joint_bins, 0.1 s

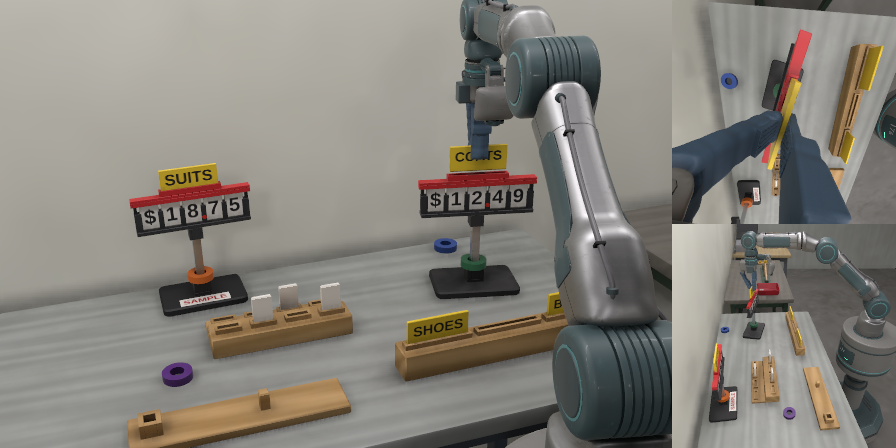R joints 28 44 49 0 89 -89, 635 -317 289, -2 1 -100, -88 47 2, 5. Torso joints 124. Base. Camera -397 604 747, 79 -46 -40, -52 -86 -4

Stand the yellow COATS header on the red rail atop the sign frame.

128 128 130 128 126 128 0 128 128 128 128
